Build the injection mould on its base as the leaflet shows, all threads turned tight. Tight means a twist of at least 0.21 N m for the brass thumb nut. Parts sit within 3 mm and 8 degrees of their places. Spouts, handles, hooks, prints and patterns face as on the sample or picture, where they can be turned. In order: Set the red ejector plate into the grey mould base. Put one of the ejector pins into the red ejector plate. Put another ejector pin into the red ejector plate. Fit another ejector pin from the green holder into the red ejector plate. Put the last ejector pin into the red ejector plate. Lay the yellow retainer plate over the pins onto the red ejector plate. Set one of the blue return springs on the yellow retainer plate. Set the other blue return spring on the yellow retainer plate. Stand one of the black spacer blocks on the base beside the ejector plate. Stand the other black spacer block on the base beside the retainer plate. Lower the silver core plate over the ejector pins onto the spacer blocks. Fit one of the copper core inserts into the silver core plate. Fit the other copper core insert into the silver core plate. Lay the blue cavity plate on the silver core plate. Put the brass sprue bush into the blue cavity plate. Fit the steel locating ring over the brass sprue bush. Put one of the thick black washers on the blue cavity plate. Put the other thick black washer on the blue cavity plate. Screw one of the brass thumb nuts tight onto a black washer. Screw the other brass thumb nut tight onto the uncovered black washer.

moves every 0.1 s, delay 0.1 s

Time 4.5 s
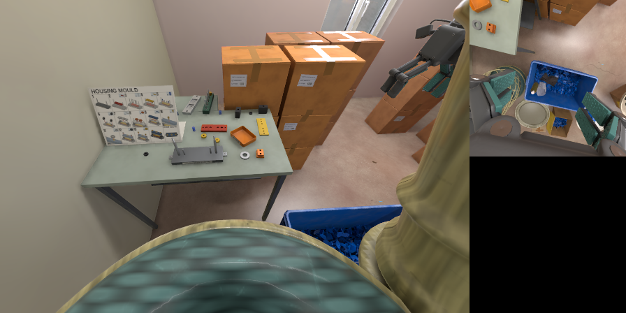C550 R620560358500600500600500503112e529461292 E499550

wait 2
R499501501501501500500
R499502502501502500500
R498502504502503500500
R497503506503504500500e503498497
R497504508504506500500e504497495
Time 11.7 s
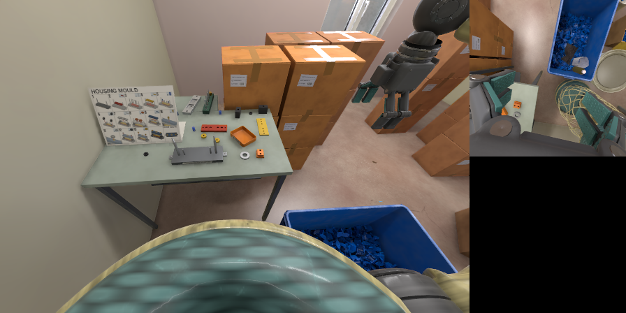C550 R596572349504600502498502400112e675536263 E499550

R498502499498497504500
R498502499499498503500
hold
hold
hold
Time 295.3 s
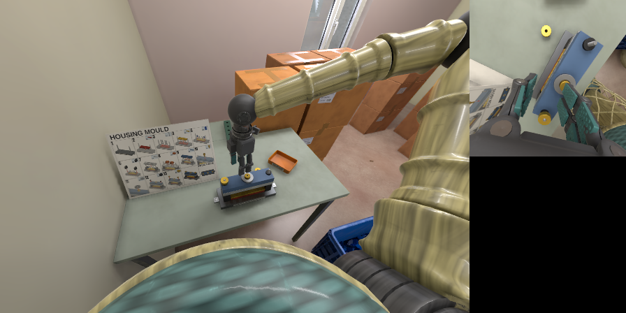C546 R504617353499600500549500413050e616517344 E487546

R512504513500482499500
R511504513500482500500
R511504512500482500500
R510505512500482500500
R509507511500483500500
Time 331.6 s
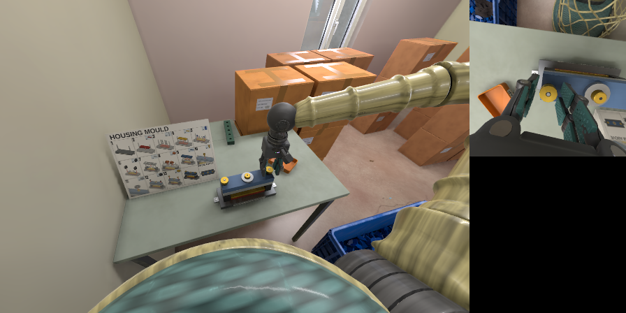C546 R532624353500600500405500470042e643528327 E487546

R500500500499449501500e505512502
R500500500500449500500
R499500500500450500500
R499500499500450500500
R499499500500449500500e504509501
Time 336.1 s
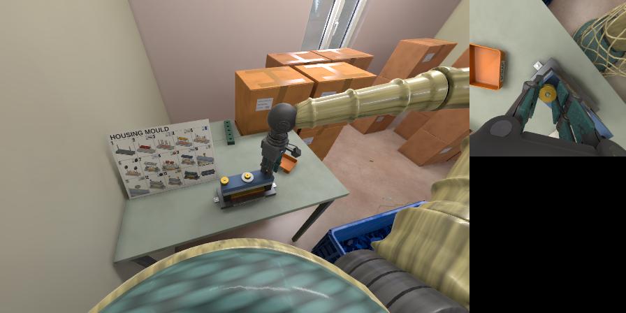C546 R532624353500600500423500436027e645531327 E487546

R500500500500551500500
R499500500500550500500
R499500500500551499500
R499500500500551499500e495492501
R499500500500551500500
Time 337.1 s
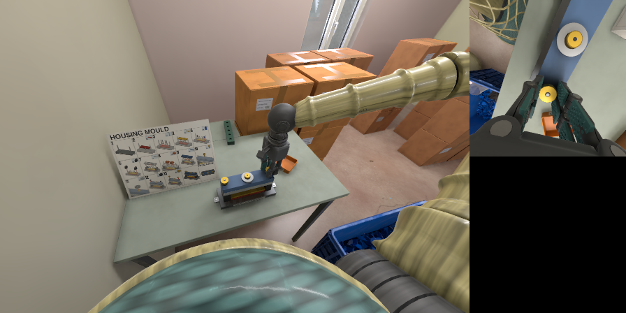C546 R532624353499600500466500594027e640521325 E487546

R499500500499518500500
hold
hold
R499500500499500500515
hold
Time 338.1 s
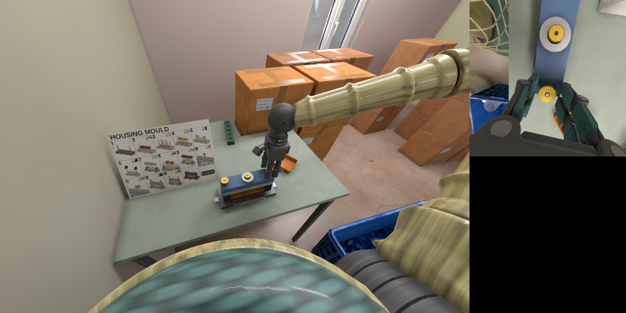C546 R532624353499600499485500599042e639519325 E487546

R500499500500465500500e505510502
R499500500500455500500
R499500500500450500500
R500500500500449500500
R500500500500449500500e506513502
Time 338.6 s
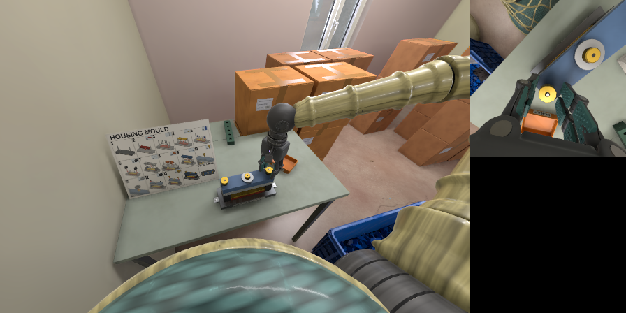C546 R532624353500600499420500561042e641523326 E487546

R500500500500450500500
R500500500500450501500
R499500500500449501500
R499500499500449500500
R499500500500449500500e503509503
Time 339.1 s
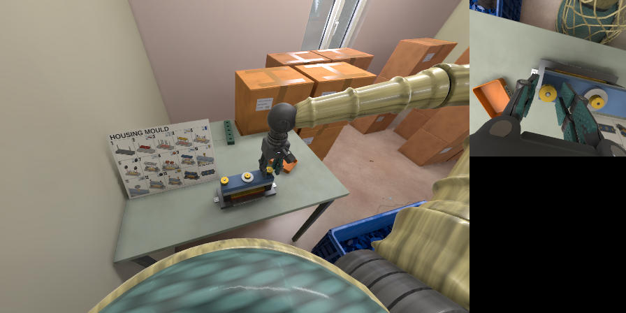C546 R532624353500600500409500459042e644529327 E487546

R500500500500449500500
R500500500500449500500
R500500499500449500500
R499499500500449500500e503510501
R499499500500450500500
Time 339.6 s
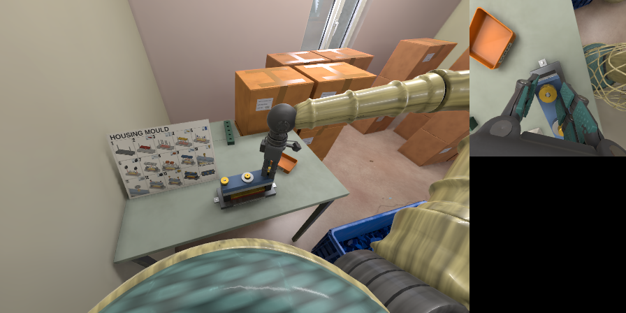C546 R532624353500600500482500402042e645534328 E487546

R500500500499449500500
R500500500500449500500
R499500500500449500500
R499500499500449500500
R500500500500450500500e504509501
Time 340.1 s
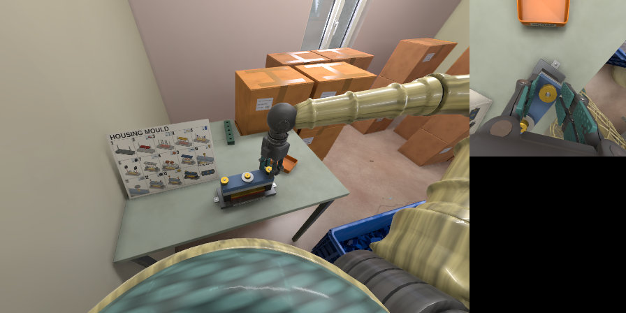C546 R532624353500600500571500430042e646537328 E487546

R500500500500449500500
R500500500499449500500
R499500500499449500500
R499499500500449501500
R500500499500449501500
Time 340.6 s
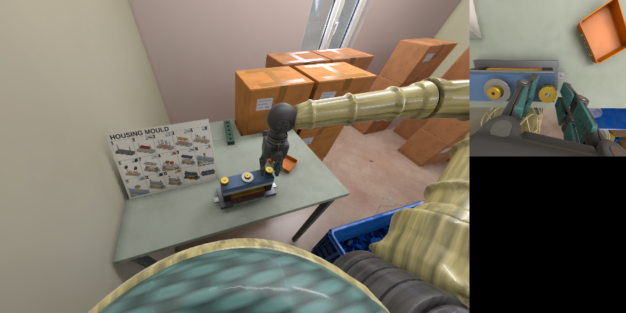C546 R532624353500600500600500510042e647540329 E487546

R500500499500457500500
R499500500500467500500e500505502
R499500500500480500500
R500500500500492500500
hold
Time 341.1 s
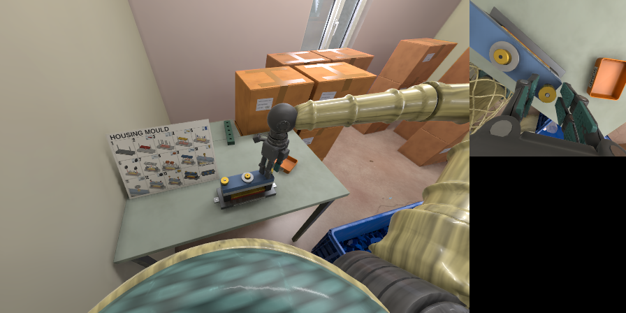C546 R532624353499600499575501566042e648542329 E487546

R499499499500500500477
hold
hold
R500500500
R500500500500501500500
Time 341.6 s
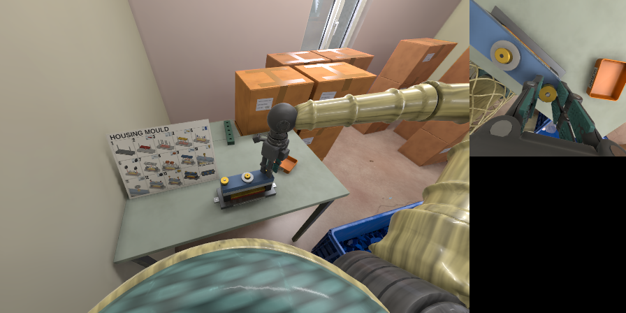C546 R532624353499600500575501566028e648542329 E487546

R500500500500508500500
R500500500500519500500
R500500500500532500500
R500500500500542500500
R500500500500547499500e499496500
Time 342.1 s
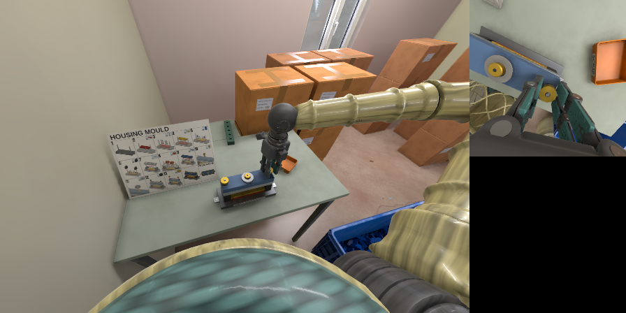C546 R532624353499600500594501535027e648541329 E487546

R499500500500550499500
R499500500500550499500
R499500500500549499500
R500500500500549499500e498495500
R500500500500551499500
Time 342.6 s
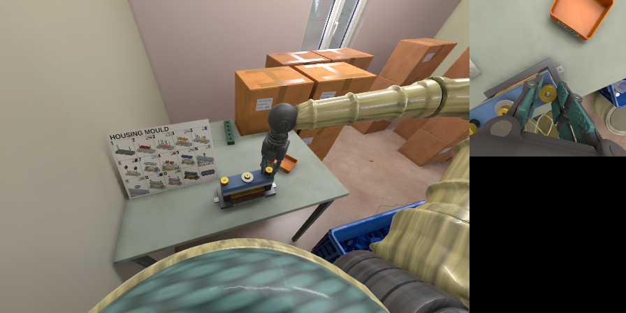C546 R532624353499600500578501438027e647538328 E487546

R499500500500552499500
R499500500499552499500
R499500500499552499500e497494501
R499500500499551499500
R499500500499552499500
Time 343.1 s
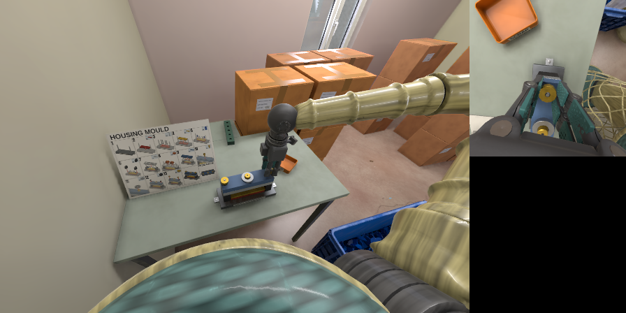C546 R532624353500600500501500400027e646535328 E487546

R499500500499552499500
R499500500499552500500e497495500
R499500500500552500500
R499500500500551500500
R499500501500551500500
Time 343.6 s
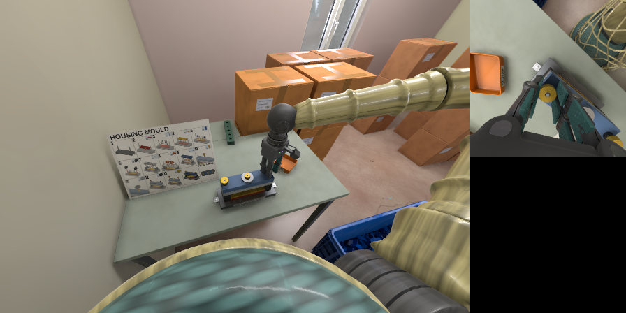C546 R532624353500600500417500444027e644531327 E487546

R499500501500552500500e497494499
R499500500500552500500
R499500500500547500500
R500500500500537500500
R500500500500524500500
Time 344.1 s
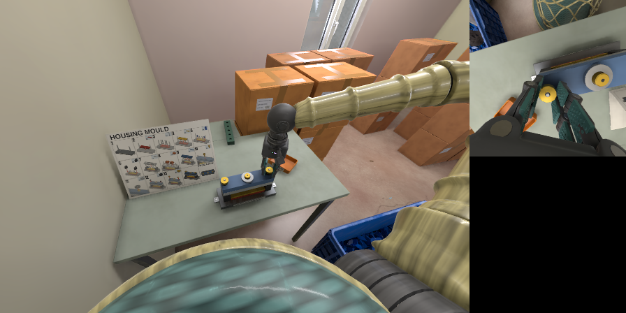C546 R532624353500600500405500532027e643526327 E487546

R500500500500513500500
hold
hold
R500500500500502500517
hold
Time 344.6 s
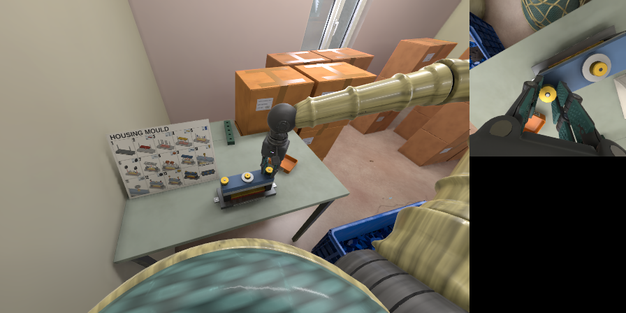C546 R532624353500600500411500545028e642525326 E487546

hold
hold
R503496499
R502493499
R500491500499499499500
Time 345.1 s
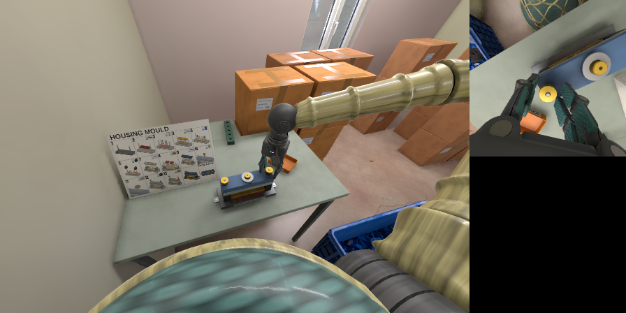C546 R532624353499600500412499547044e642525326 E487546

R498484500499495499500
R498475500500491500500e504497493
R500469499500487500500e506498490
R500466500500484500500e505496490
R499465501500483500500
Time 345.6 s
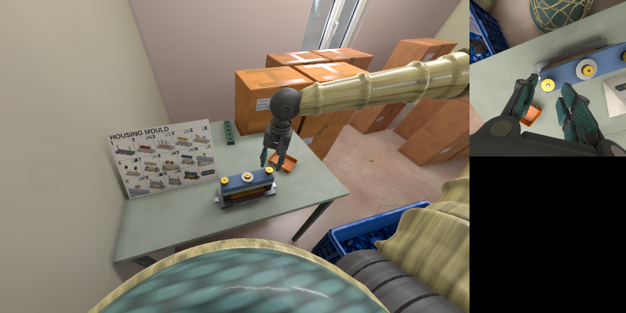C546 R532609353500600499404500529044e645523321 E487546

R499465500500482500500
R500468499500483500500
R500470500500484500500
R500478500500488500500
R499486500500493499500
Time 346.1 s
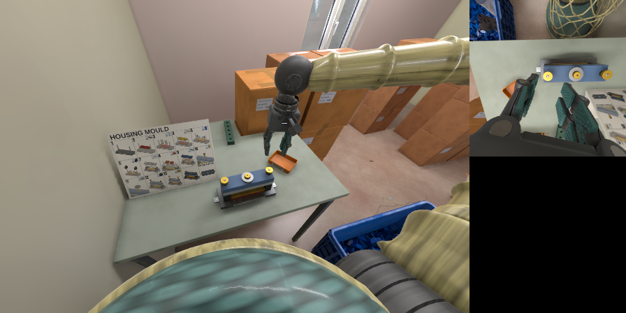C546 R532593353499600500400499499044e647521317 E487546

R499494500500497499500
R499498500
hold
hold
hold
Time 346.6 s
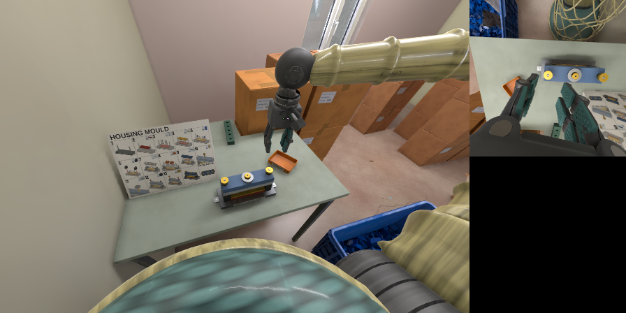C546 R532591353500600500400500497044e646520317 E487546

hold
hold
hold
hold
hold
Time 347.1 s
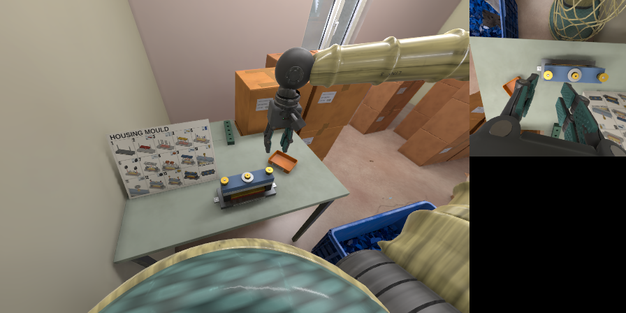C546 R532591353500600500400500497044e646520317 E487546

done
